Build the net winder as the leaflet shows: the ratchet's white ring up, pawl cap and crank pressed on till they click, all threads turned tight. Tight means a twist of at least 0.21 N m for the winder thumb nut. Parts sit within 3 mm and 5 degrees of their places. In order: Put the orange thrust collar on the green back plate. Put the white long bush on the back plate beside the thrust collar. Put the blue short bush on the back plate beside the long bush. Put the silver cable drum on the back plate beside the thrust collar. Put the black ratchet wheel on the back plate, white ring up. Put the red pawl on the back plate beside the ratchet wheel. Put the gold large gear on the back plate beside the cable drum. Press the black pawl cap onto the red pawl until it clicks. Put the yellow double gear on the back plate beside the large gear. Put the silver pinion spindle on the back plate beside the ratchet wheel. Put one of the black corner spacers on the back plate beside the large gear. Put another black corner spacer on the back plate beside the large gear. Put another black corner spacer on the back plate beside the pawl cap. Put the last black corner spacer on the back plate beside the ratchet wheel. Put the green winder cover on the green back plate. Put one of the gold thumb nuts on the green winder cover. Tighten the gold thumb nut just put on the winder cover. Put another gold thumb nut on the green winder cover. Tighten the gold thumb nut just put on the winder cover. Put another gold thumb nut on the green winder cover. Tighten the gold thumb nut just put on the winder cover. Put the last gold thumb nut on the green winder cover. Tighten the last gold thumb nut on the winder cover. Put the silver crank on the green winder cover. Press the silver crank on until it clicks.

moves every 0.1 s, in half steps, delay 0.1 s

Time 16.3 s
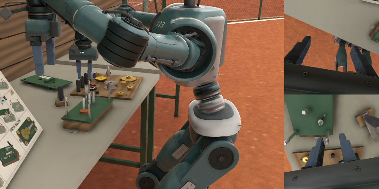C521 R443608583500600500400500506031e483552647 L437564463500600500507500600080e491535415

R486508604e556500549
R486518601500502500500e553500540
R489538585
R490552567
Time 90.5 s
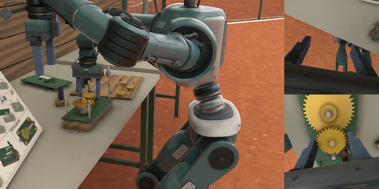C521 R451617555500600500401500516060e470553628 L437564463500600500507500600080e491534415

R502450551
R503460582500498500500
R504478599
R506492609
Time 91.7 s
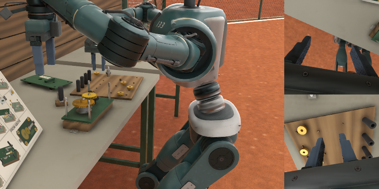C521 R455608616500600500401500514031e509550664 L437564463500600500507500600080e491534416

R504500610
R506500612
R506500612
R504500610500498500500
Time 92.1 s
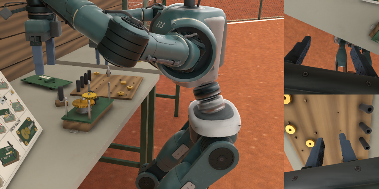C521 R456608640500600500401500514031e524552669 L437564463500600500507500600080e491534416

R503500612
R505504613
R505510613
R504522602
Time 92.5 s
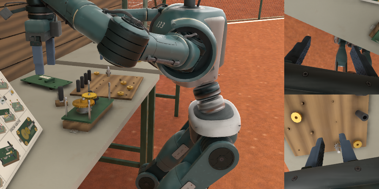C521 R458608663500600499401500513031e532553670 L437564463500600500507500600080e491534416

R504540588
R503552562501498499500
R501548531
R500534511
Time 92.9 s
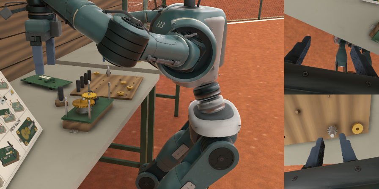C521 R459617680500600500401501512031e533554670 L437564463500600500507500600080e491534416

hold
hold
hold
hold
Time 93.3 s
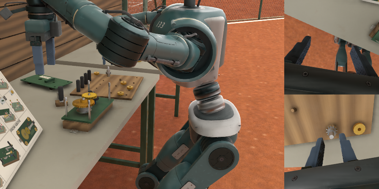C521 R459620681500600500401500512031e533555670 L437564463500600500507500600080e491534416

R499512499
R499526499
R501536499
R501540499499500501500e496498502
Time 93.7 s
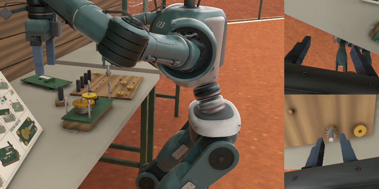C521 R458623680500600500401500512031e532555670 L437564463500600500507500600080e491534416

R500532500
R499522501
R500514500
hold
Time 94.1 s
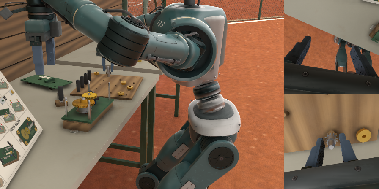C521 R459629680500600500401500512031e531555670 L437564463500600500507500600080e491534415

hold
R500498500500500500469
hold
hold
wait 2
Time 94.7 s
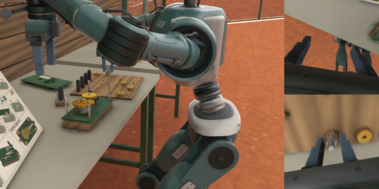C521 R459630680500600499401500512031e531555670 L437564463500600500507500600080e491534415

hold
hold
hold
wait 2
R500482500
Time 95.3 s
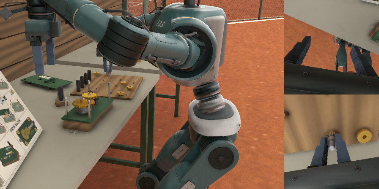C521 R459630680500600499401500512017e531555670 L437564463500600500507500600080e491534415

R500460500
R498432496
R500412489
R500402470501500499500
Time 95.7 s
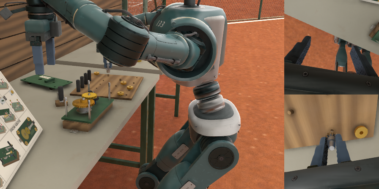C521 R459622680499600499401500512017e532554670 L437564463500600500507500600080e491534415

R499406450
R497428427
R496452407
R497476394
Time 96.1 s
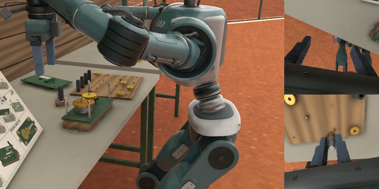C521 R458603670500600500401500512017e533553670 L437564463500600500507500600080e491534415

R498492390
R497500388e469490496 Le500502500
R497500385e459486492
R497500388
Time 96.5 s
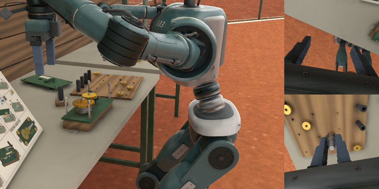C521 R457600647500600500401500512017e528552670 L437564463500600500507500600080e491534415

R498502390500500500500
R498500387
R497500385
R497500385e424484468
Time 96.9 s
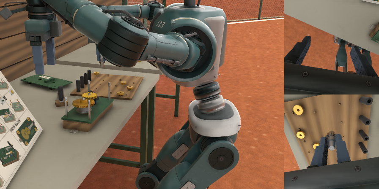C521 R456600623500600501401500512017e517549667 L437564463500600500507500600080e491534415

R497500388499500501500
R497498388
R497500388
R498502387
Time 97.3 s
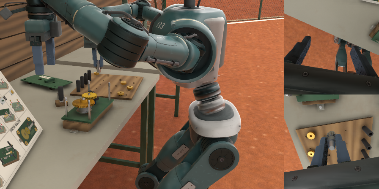C521 R455600599500600500401500512017e500547660 L437564463500600500507500600080e491535416

R497502388
R497504394
R498510405500498500500e438492429
R499516431
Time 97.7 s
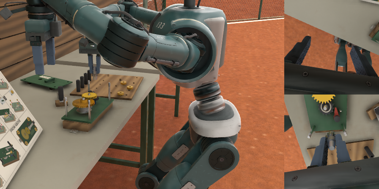C521 R455601575500600500401500512017e482545645 L437564463500600500507500600080e491535416

R500518459
R499514480
hold
hold
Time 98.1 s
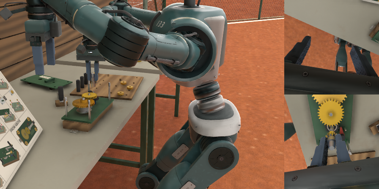C521 R454604565500600501401500511017e475545636 L437564463500600500507500600080e491534415

hold
R500510503
R499522501
R499524501
R500518500
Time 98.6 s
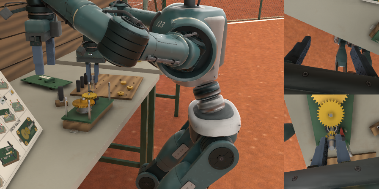C521 R454606565500600500401500511017e475547637 L437564463500600500507500600080e491534415

R500514500
R500514500
R500518500
R500524500
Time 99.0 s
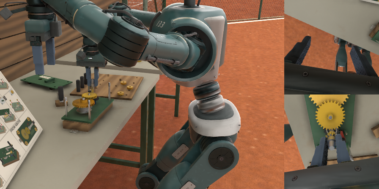C521 R454610565500600501401500511017e475549636 L437564463500600500507500600080e491534415

R500526500
R500522500
R500512500
hold
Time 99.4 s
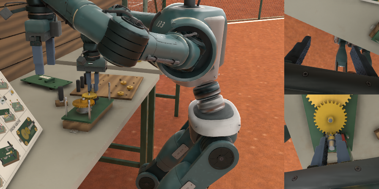C521 R454615565500600501401500511017e475551636 L437564463500600500507500600080e491534415

hold
R500500500500500500510
R500500500500500500507
hold
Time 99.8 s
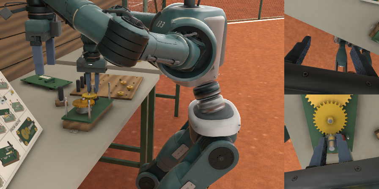C521 R454616565500600501401500511024e475551636 L437564463500600500507500600080e491534415

hold
R500496500
R500480500
R499464504
R488454527
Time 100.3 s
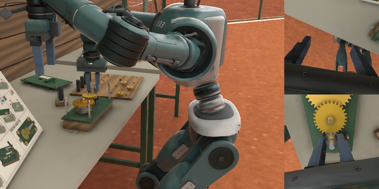C521 R454614565500600500401500511024e475551636 L437564463500600500507500600080e491534415

R477454552500500500507
R465468576
R457486591
R452496600500498500500e547498552
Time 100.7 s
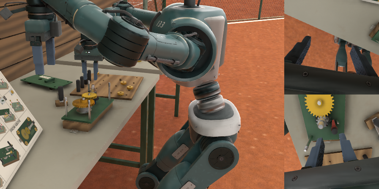C521 R450605575500600500401500511031e480547643 L437564463500600500507500600080e491534415

R453500598
R453500601
R454502599
R453510598
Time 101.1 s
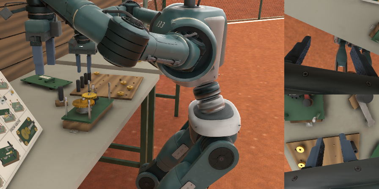C521 R440605596500600500401500510031e490548653 L437564463500600500507500600080e491534415

R456522592500498500500
R462544579
R473558559
R483558533
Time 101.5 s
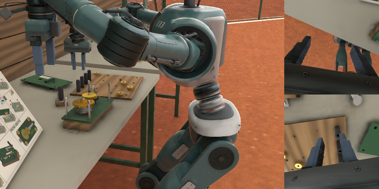C521 R431609616500600500400500509031e494551656 L437564463500600500507500600080e491534415

R493544513
R499524501
hold
hold
